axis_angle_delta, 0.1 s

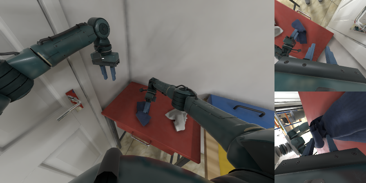R 497 -168 850, -58 44 -69, 55 -42 -72, 40. L 539 28 1124, 0 0 -100, 43 90 0, 34. Base. Camera 112 -19 1379, 74 -17 -65, -22 -98 0

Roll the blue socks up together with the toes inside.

right position: 0.8 -0.6 1.8; rotation: -0.64 -0.77 0.01 4.6; gripper: 4.4
left position: 0.0 0.0 0.0
base: 0.0 0.0 0.0
